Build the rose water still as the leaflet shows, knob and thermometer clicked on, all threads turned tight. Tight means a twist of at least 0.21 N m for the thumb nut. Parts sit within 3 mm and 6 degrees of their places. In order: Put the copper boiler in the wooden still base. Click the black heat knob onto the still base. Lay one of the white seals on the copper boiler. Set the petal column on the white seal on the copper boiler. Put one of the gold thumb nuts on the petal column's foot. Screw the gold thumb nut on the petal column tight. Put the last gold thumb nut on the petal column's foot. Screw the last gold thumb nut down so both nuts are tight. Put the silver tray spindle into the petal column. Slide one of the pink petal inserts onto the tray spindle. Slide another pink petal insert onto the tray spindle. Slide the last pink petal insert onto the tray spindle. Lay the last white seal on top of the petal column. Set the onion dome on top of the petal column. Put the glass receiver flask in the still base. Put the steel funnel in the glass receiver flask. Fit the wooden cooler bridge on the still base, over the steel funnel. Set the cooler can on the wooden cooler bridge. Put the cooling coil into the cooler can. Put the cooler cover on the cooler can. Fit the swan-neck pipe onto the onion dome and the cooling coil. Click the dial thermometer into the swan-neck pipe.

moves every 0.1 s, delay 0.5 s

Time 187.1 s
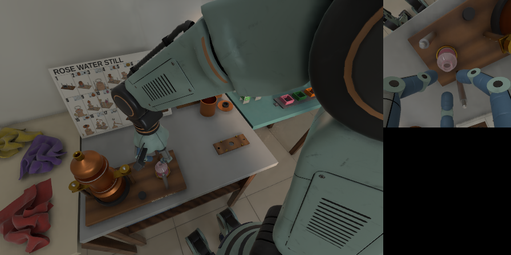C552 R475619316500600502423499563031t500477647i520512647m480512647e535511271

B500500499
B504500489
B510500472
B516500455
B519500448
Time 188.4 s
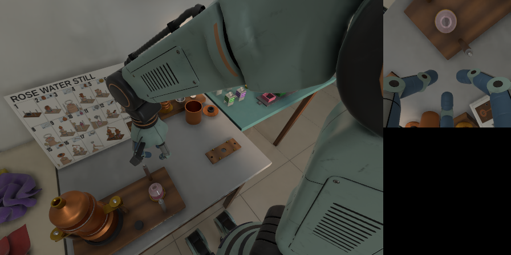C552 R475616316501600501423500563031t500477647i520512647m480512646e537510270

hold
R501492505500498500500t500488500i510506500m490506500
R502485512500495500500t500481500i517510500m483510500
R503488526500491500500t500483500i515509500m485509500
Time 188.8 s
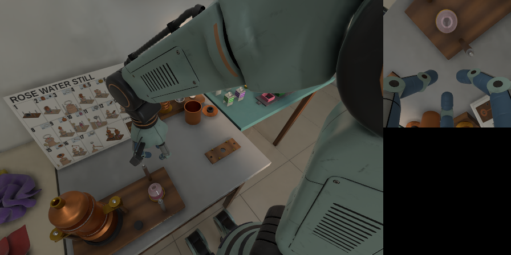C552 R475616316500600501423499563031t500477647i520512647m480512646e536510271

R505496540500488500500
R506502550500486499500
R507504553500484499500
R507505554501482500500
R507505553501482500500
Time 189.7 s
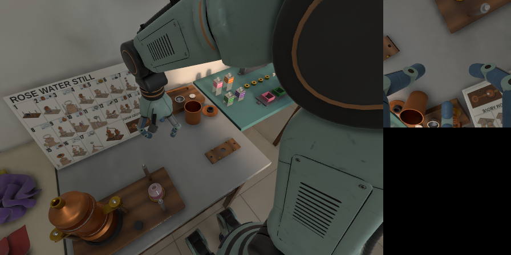C552 R478613338500600500410500543068t500458647i537521647m464521647e530513279

R506505552501481499500
R507505553501481499500
R507508553500481500500
R506512551500482500500
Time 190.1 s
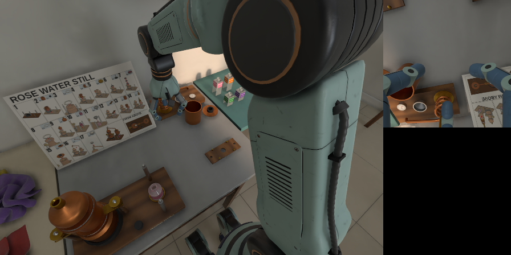C552 R481615361500600500401500517069t500458647i537521647m463521647e524520292

R506519549501482500500
R505527544501483500500
R504535534501485500500
R502539522501488500500
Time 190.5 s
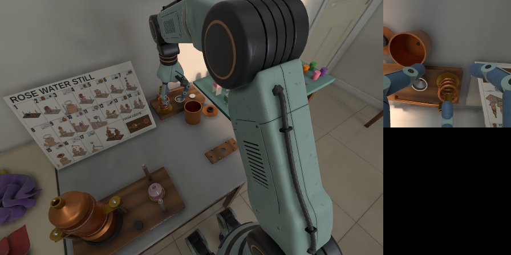C552 R485617387500600500401500485069t500458647i537521647m463521647e520534312

R501532511501491501500
R500522504501494501500
R500511501
hold
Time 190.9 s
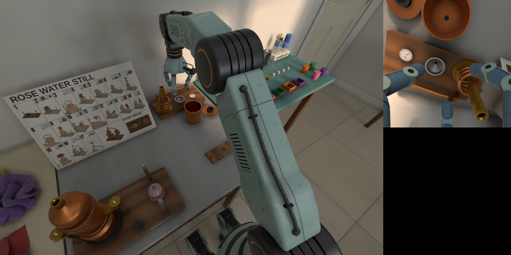C552 R487627407500600499409500459069t500458647i537521647m463521647e518553328

hold
hold
R500509500t500505500i496497500m504497500
R500518500
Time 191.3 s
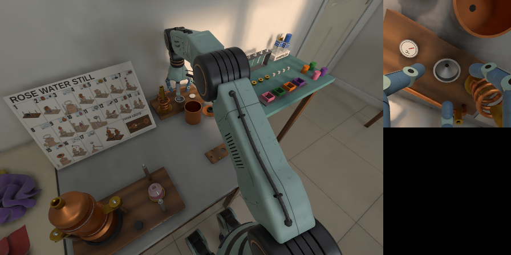C552 R488639411499600500414499449069t500458647i537521647m463521647e517558331

R500520500t500505500i495497500m504497500
R500516500t500505500i495497500m504497500
R500509500t500505500i495497500m505498500
Rt500505500i495497500m505498500
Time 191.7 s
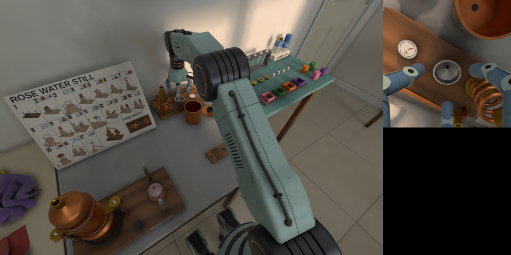C552 R488639411499600500414500449069t500458647i537521647m463521647e517558331

Rt500505500i495498500m505498500
Rt500505500i495498500m504497500
Rt500505500i495497500m504497500
Rt500501500i499499500m501499500
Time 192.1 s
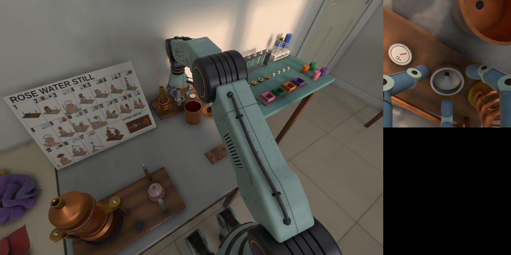C552 R488647411499600500414500449056t500464647i531518647m468518647e517561332

Rt500505498i494496498m506497498
Rt500509496i489493495m511494495
Rt500512496i485491494m515491494
Rt500511496i486491494
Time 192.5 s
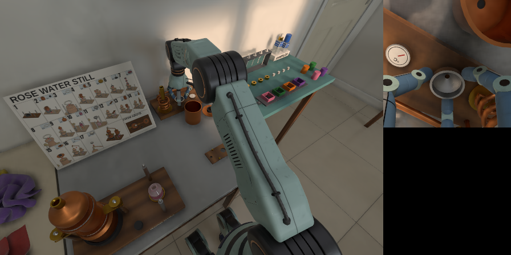C552 R488648411499600500414500449046t500469647i527516647m473516647e517561332

R500499500i486492494m513492495
R500494500
R500487499
R500477499
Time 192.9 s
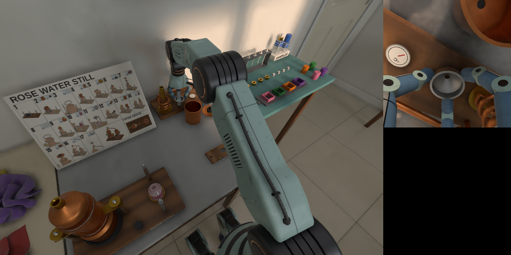C552 R488647411499600500414500449043t500471646i525515647m474515646e517561332

R500467498
R500459493
R499454486
R497456477
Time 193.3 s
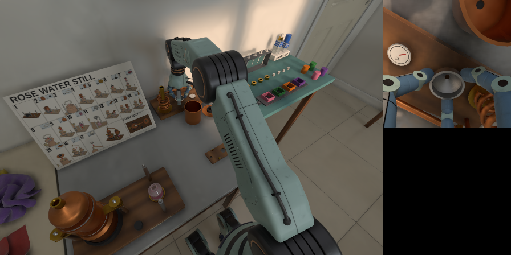C552 R488646411499600500414500449042t500471646i525514646m475515646e517560332

R496461468
R495471460
R494480454
R493489451
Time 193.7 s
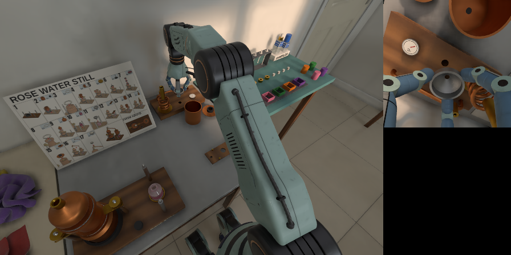C552 R488628408499600501414500449042t500471646i525514646m475515646e518551327

R493495450
R493498449
R493498448
R493498448
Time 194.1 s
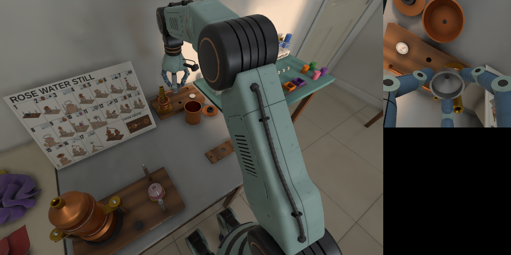C552 R485615391499600501414500449042t500471646i525514646m475515646e520534313

R494498450
R493498449
R493498448
R493498449
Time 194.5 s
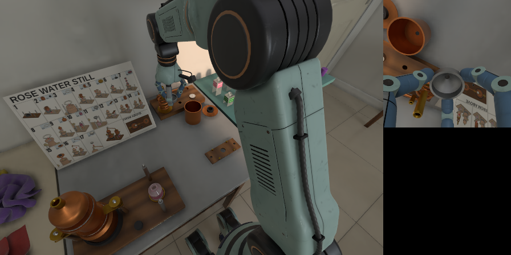C552 R482613369499600501414500449042t500471646i525514646m475515646e523522297

R493499449
R493499449
R493498449
R493498449m513491495
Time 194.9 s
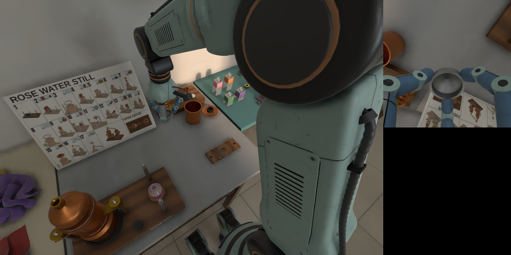C552 R479613350500600501414500449042t500471646i525514646m475515646e527516286

R493501449
R493507450
R493515453
R495524463
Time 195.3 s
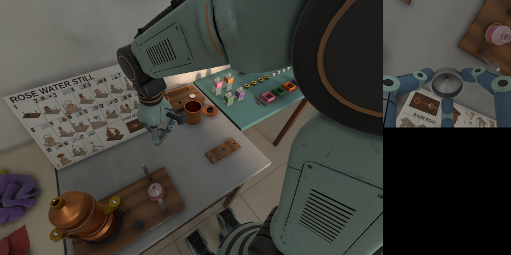C552 R476612328500600501414500449042t500471646i525514646m475515646e533512275

R496531475
R497528487
R499520496499500500500
R500511499
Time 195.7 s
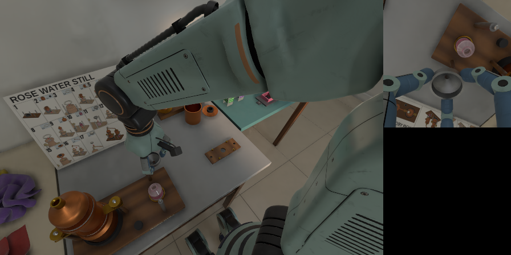C552 R473614306500600501414501449042t500471646i525514646m474515646e540510268

hold
hold
hold
hold
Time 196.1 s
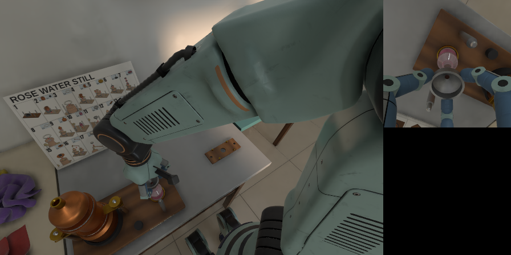C552 R472625297500600501414500449042t500471646i525514646m474515646e538510269

R500501500501500501500
R501502500
R501504500
R500505500
R500506500
R500506500
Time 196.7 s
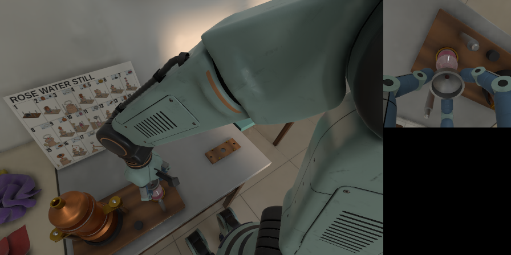C552 R472627297500600501414500449042t500471646i525514646m474515646e536510270

R500505500
R500505500
R500506500
R500505500
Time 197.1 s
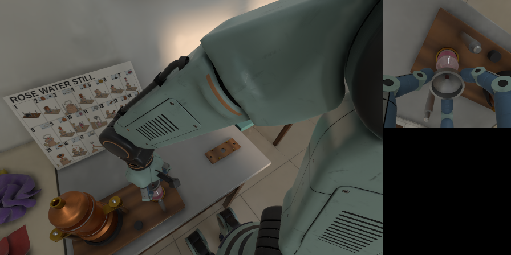C552 R472629297499600501414500449042t500471646i525514646m474515646e535511271

hold
R500500500
hold
hold
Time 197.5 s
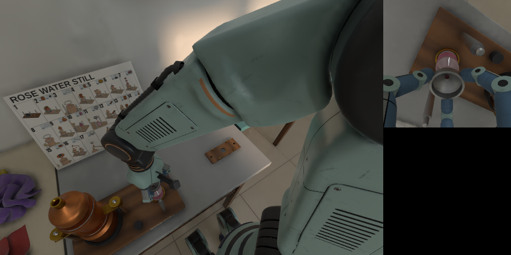C552 R472631297499600501414500449042t500471646i525514646m474515646e534511271

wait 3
R500500499500501500500t500507498i492495497m509495497
R500499499500502500500t500502499i498499499m502499499
Rt500498500i501501500m499501500
R500499501t500496500i503502500m497502500
R500494501500499500500t500494500i505503500m495503500
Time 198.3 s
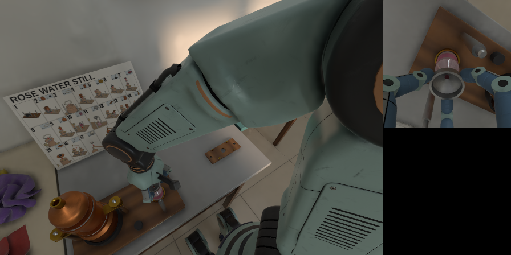C552 R472632297499600501414500449042t500471646i524514646m474515646e533511271

R500488500500498500500t500495500i506503500m495503500
R500482499i504502500m497502500
R500480499
R500482500
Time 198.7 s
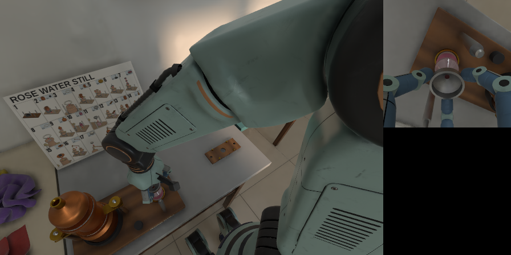C552 R472631296499600501413500450047t500468646i526516646m472516647e534511271

R500487500
R500493500
hold
hold
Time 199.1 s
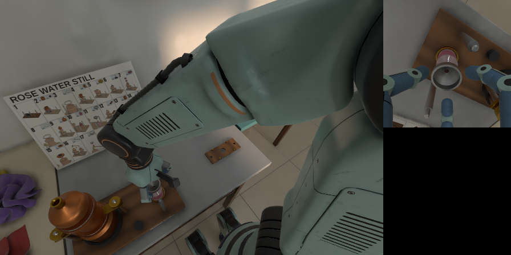C552 R472624296499600501414500449057t500464646i531518646m468518647e538510269

R506497505t500494500i506503500m495503500
R513494510t500485500i513507500m488507500
R524499517
R533507523
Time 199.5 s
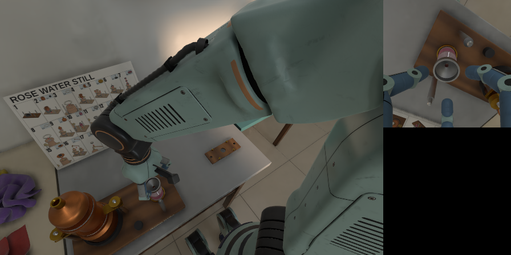C552 R472621296499600501414500449057t500464646i531518646m468518647e540510268

R539512528m496502500
R541512530501499499500
R542512530
R542513531
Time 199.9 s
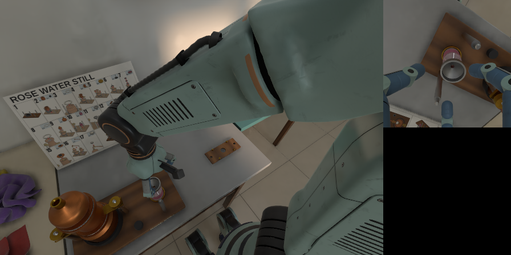C552 R476619299499600501414500449074t500454647i539522647m462522647e542509267

R542513531500500499500
R542513531
R543514531
R542513530501499499500
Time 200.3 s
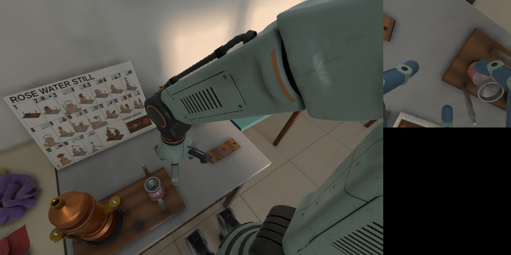C552 R495625313499600501415499448086t500449646i544525646m456525647e544509263

R543513531
R542513531
R543513532
R542514530500500499500
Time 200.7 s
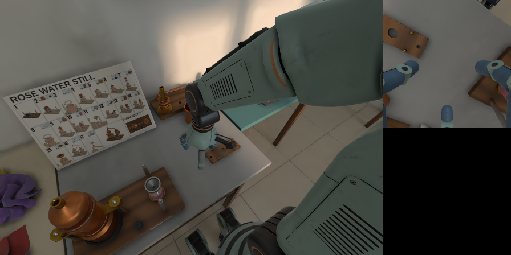C552 R511630324499600500415499448086t500449646i544525646m456525647e541509265

R536520526
R529526522
R517524514
R507519506
